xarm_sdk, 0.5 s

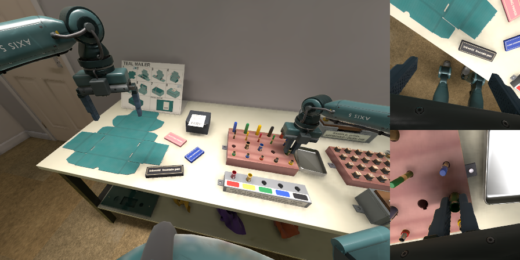R 439 -473 72, 0 0 -100, -39 -92 0, 15. L 506 139 281, 0 0 -100, 0 -100 0, 110. Base. Camera 113 -16 514, 76 -14 -64, -19 -98 0
right.set_servo_cartesian([438.9, -473.4, 71.8, 179.8, -0.2, -23.1])
right.set_gripper_position(113)
left.set_servo_cartesian([506.0, 139.1, 280.9, 180.0, 0.0, 0.0])
left.set_gripper_position(850)
base.move(0.0, 0.0, 0.0)

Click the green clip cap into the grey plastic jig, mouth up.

right.set_servo_cartesian([438.9, -473.4, 88.8, 179.9, -0.2, -23.1])
right.set_gripper_position(0)
base.move(-0.1, -0.1, 0.0)
